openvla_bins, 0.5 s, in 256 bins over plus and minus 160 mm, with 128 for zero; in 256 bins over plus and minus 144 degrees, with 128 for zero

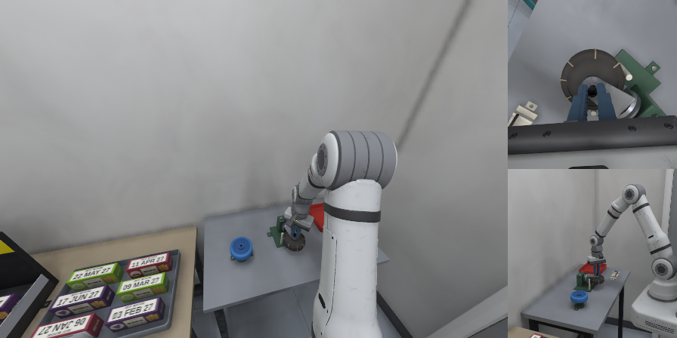R 184 289 752, 0 86 51, -83 -29 47, 12. Camera 744, 0 -86 -52

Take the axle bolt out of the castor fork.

135 92 108 128 135 132 0
